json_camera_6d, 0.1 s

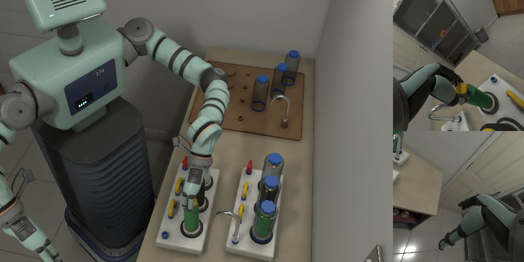R -324 260 817, 0 67 74, 74 50 -45, 81, tips 13 -10 103, 18 89 104, 3 90 105. L -18 192 1039, -3 70 72, 21 -70 69, 25, tips 13 -19 104, 18 -56 105, 3 -57 105. Base. Camera 1906, 0 -67 -74
{"right": {"position": [-0.324, 0.260, 0.817], "rotation": [0.672, -0.551, 0.494, 0.740, 0.499, -0.451], "gripper": 0.081, "thumb": [0.013, -0.010, 0.103], "index": [0.018, 0.089, 0.104], "middle": [0.003, 0.090, 0.105]}, "left": {"position": [-0.018, 0.192, 1.039], "rotation": [-0.977, -0.174, 0.123, 0.210, -0.697, 0.685], "gripper": 0.025, "thumb": [0.013, -0.019, 0.104], "index": [0.018, -0.056, 0.105], "middle": [0.003, -0.057, 0.105]}, "base": [0.000, 0.000, 0.000]}

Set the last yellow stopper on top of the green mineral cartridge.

{"right": {"position": [-0.323, 0.260, 0.817], "rotation": [0.672, -0.550, 0.496, 0.740, 0.499, -0.450], "gripper": 0.081, "thumb": [0.013, -0.010, 0.103], "index": [0.018, 0.089, 0.104], "middle": [0.003, 0.090, 0.105]}, "left": {"position": [-0.017, 0.194, 1.041], "rotation": [-0.977, -0.173, 0.123, 0.210, -0.696, 0.687], "gripper": 0.010, "thumb": [0.014, -0.036, 0.100], "index": [0.017, -0.046, 0.102], "middle": [0.003, -0.050, 0.103]}, "base": [0.000, 0.000, 0.000]}
